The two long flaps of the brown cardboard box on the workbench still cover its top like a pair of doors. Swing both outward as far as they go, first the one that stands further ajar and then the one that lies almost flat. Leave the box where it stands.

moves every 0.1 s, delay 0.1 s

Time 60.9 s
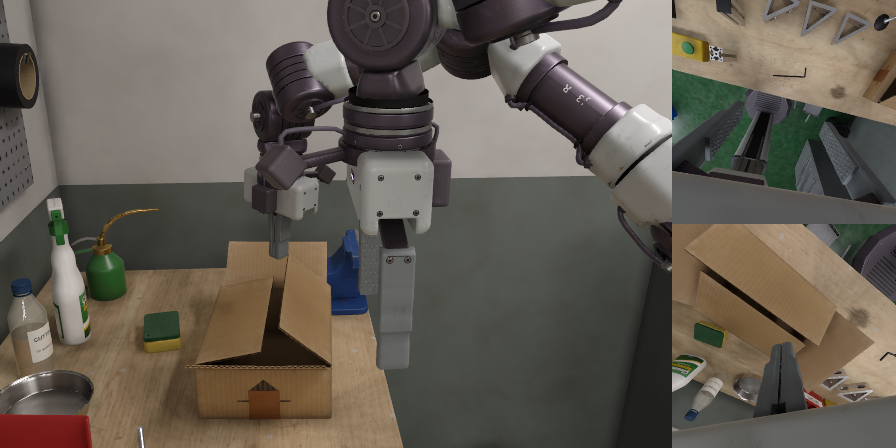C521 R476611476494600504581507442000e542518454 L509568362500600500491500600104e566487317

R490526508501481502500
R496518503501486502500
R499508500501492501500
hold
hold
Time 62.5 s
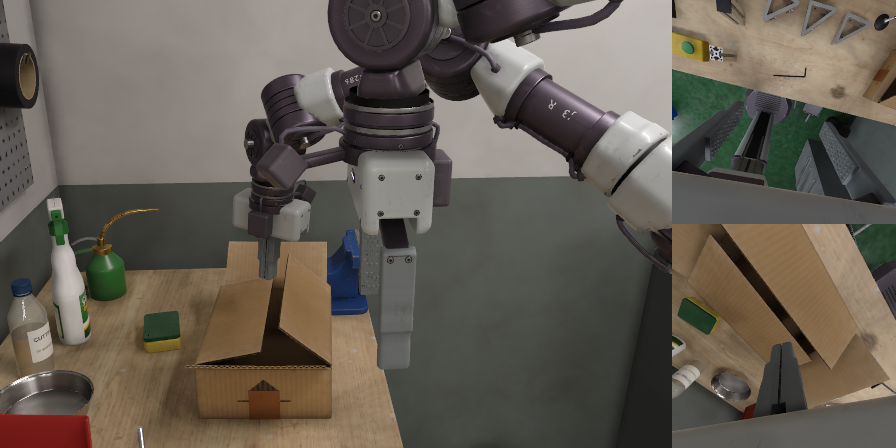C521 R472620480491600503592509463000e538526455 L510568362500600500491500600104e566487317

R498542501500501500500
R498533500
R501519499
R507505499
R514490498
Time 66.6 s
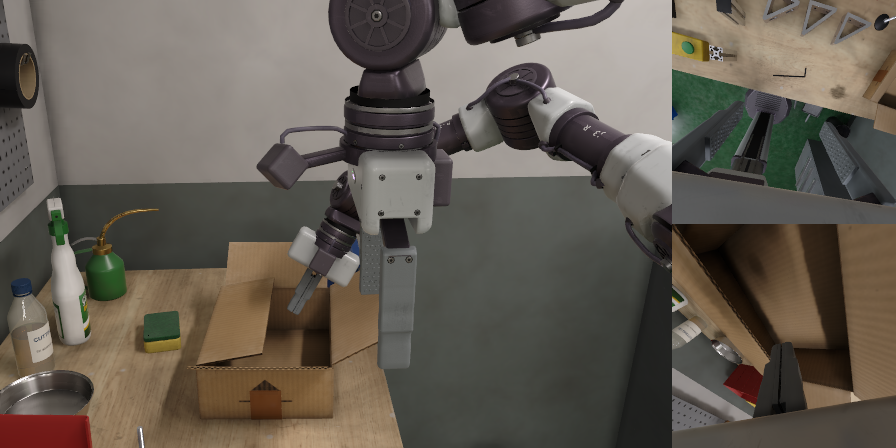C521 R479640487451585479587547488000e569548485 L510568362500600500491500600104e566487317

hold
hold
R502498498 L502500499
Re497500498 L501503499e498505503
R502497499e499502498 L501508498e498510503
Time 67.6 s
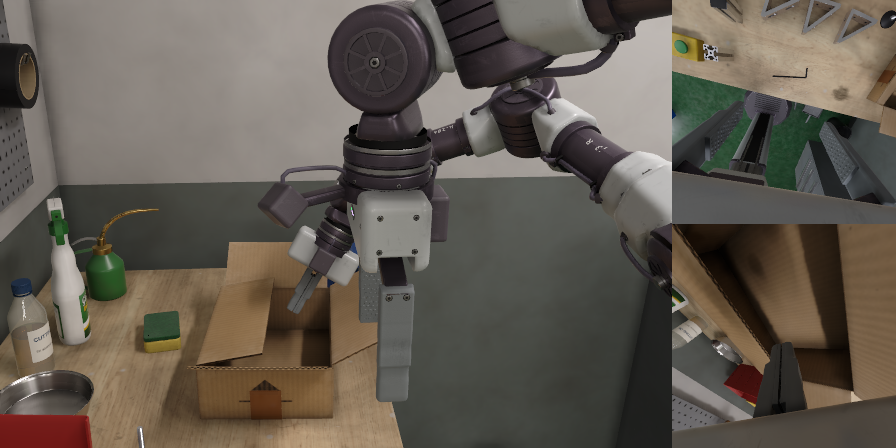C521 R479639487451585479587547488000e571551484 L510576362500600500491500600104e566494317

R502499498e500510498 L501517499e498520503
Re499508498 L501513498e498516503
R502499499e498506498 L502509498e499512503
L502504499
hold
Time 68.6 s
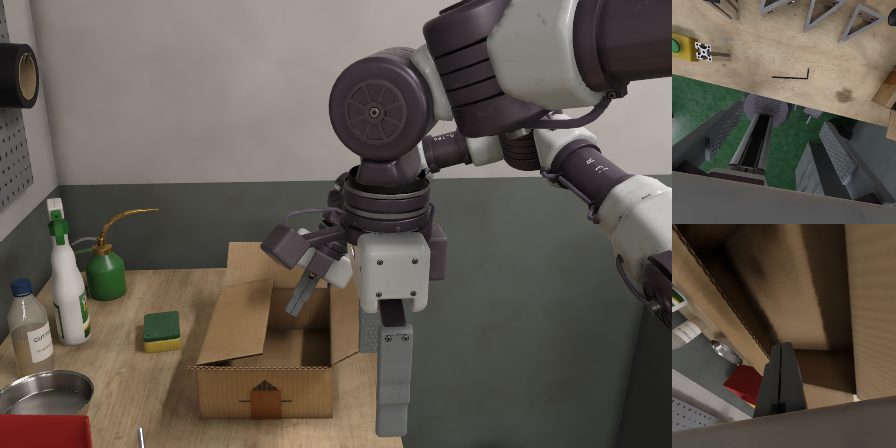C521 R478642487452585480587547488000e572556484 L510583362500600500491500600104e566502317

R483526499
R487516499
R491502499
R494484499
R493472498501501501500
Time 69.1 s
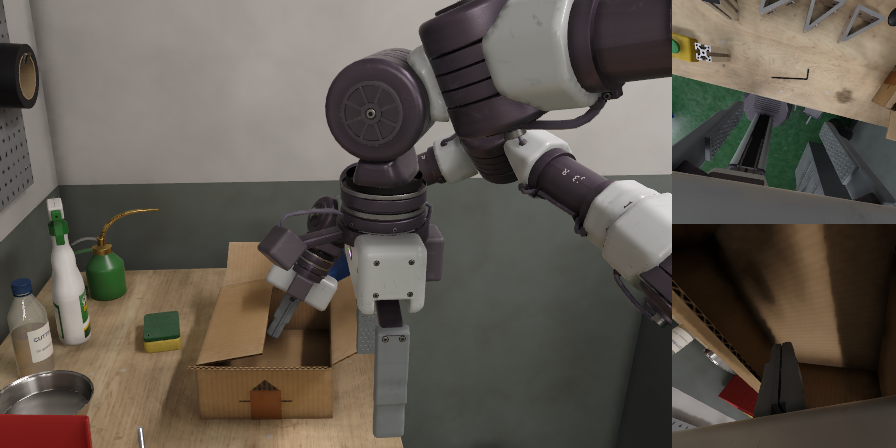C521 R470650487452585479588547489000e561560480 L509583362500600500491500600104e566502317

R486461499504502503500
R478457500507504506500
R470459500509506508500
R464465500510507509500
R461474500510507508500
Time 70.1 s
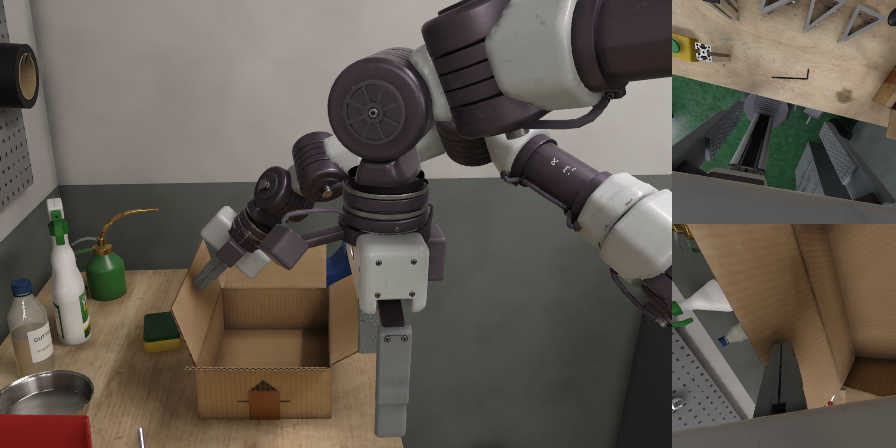C521 R440626488433574509573567488000e547550469 L510583362500600500491500600104e566502317

R474515500507507508500
R484512500505506506500
R492508500504504504500
R496505500503503503500
R498502499
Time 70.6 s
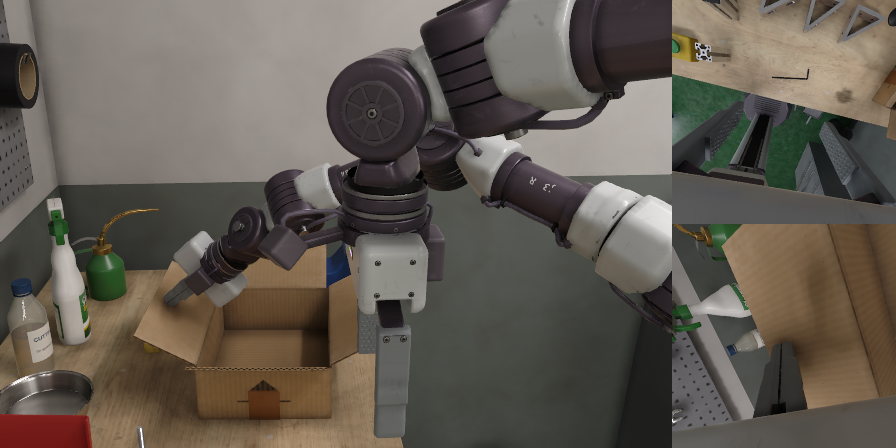C521 R428633488427564525563576488000e536557462 L510583362500600500491500600104e566502317

R500501499
hold
hold
hold
hold
R510487498499500497500
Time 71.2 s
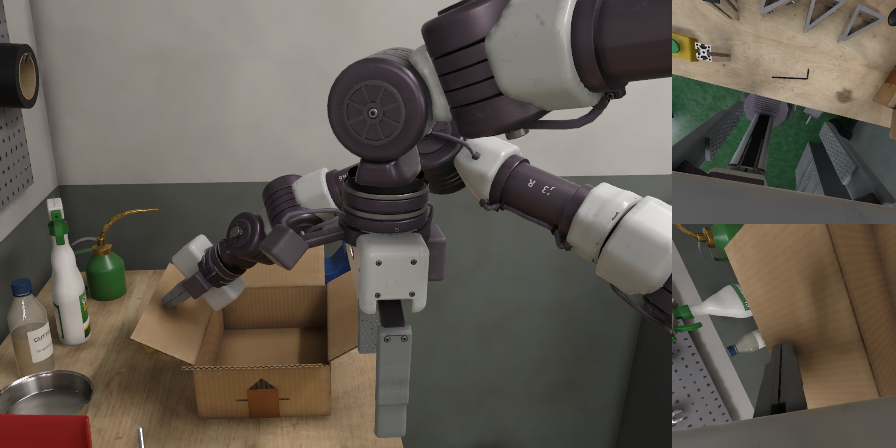C521 R427634488427563526562577488000e535558461 L510583362500600500491500600104e566502317

R518474496498500493540
R524460493496500490540
R527456489496500489540
R528455486496500488540
R528456483496500488540
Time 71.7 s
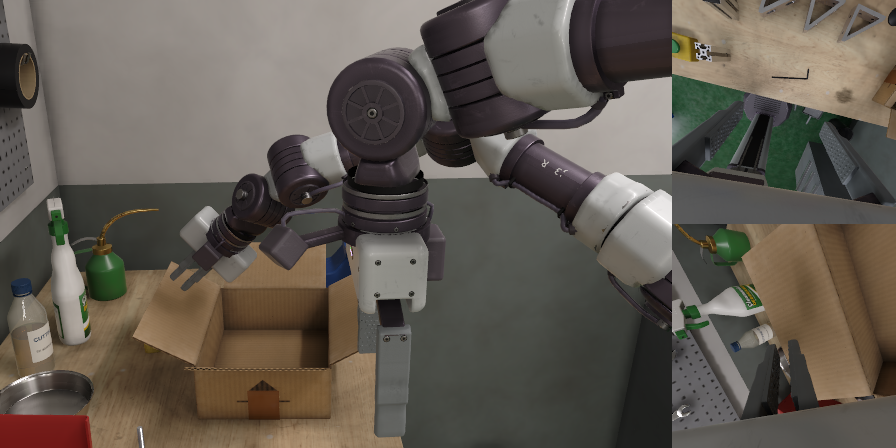C521 R435622486435572523571569485018e541547462 L510583362500600500491500600104e566502317

R530459481496500487540
R532462478496500488540
R533471479496500489540
R530481482497500491540
R520491489498501494540
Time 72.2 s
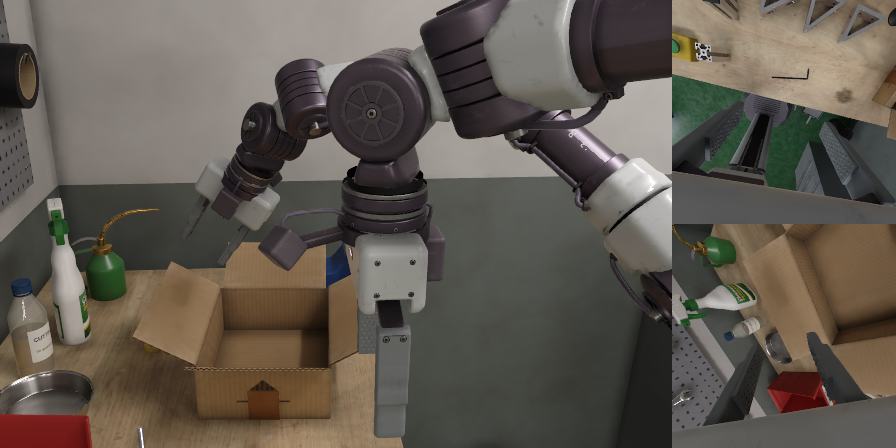C521 R449603477450585517583553481062e548531458 L510583362500600500491500600104e566502317

R509496494499500498532
hold
R501499499500500500500
hold
hold
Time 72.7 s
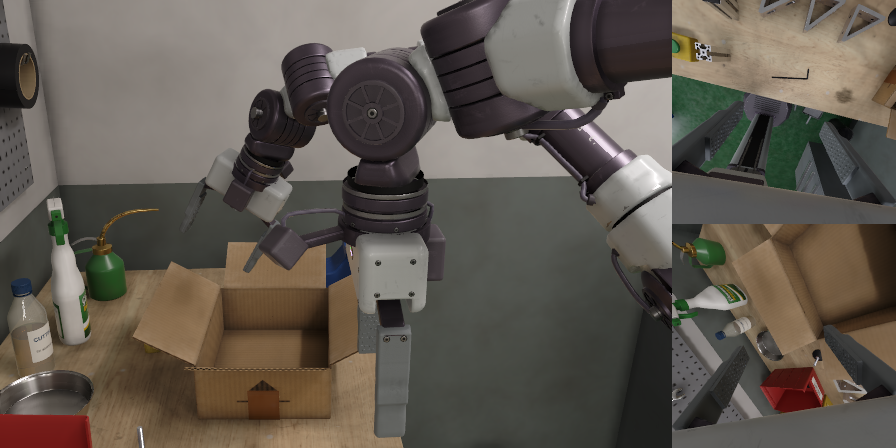C521 R454602475454587516585548480103e550528457 L509583362500600500491500600104e566502317

hold
hold
hold
hold
R501499499
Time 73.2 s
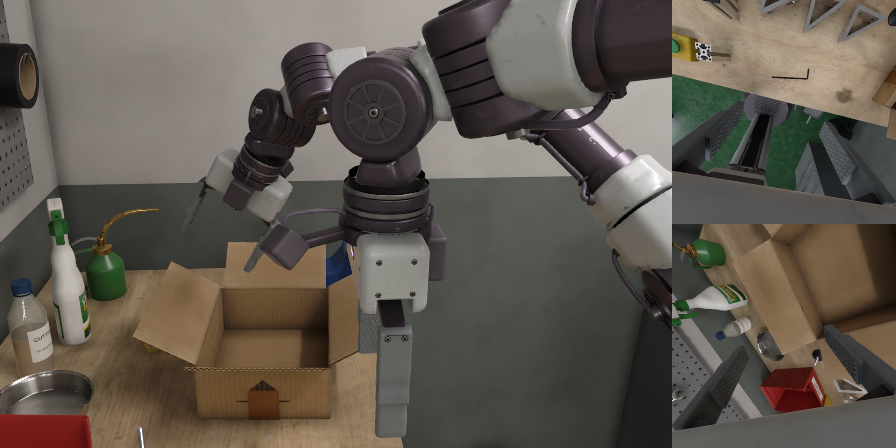C521 R454601475454587516585548480103e550528457 L510583362500600500491500600104e566502317

hold
hold
hold
hold
hold
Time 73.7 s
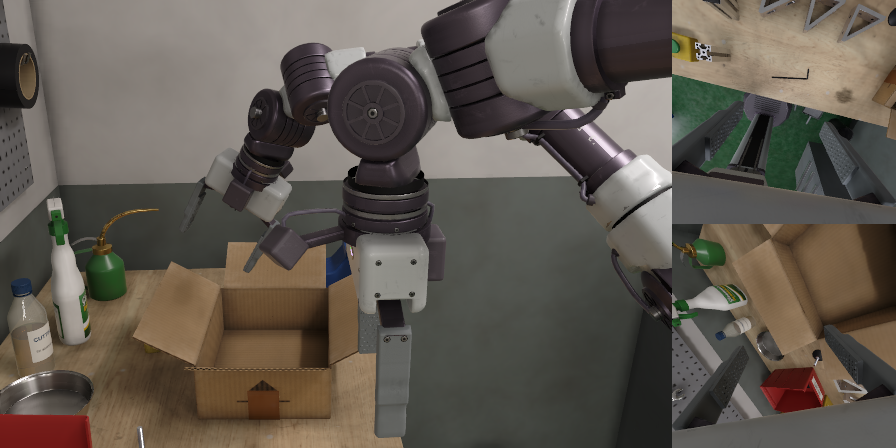C521 R454602475454588516585548480103e550528457 L510583362500600500491500600104e566502317

done
